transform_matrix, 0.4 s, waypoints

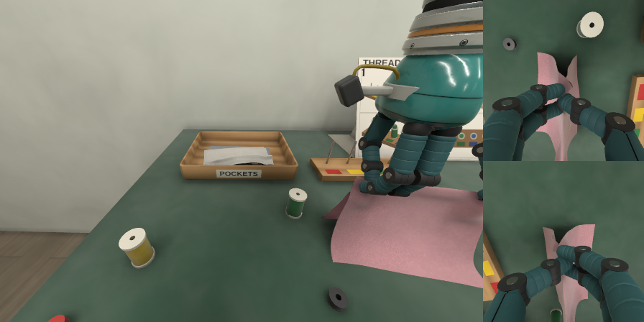R 370 -315 118, 0 1 -100, -100 8 0, 0, tips 0 2 141, 12 1 143, -12 5 145. L 380 -168 117, 0 -1 -100, 100 -8 0, 0, tips 0 3 141, 12 -7 145, -12 -6 144. Base. Head 3 32. Camera 198 5 259, 85 5 -53, 5 -100 0
right matrix: -0.081 -0.997 0.002 0.370 -0.997 0.081 0.014 -0.315 -0.015 -0.001 -1.000 0.118; gripper: 0.000; thumb: 0.000 0.002 0.141; index: 0.012 0.001 0.143; middle: -0.012 0.005 0.145
left matrix: 0.079 0.997 -0.004 0.380 0.997 -0.079 -0.014 -0.168 -0.014 -0.003 -1.000 0.117; gripper: 0.000; thumb: 0.000 0.003 0.141; index: 0.012 -0.007 0.145; middle: -0.012 -0.006 0.144
base: 0.000 0.000 0.000
head: 0.054 0.560

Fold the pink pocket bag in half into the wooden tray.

right matrix: -0.067 -0.998 0.013 0.379 -0.998 0.068 0.007 -0.309 -0.008 -0.012 -1.000 0.151; thumb: 0.000 0.016 0.132; index: 0.012 -0.011 0.137; middle: -0.012 -0.011 0.137
left matrix: 0.070 0.998 -0.003 0.388 0.997 -0.070 -0.014 -0.161 -0.014 -0.002 -1.000 0.151; thumb: 0.000 -0.012 0.133; index: 0.012 0.008 0.137; middle: -0.012 0.007 0.138
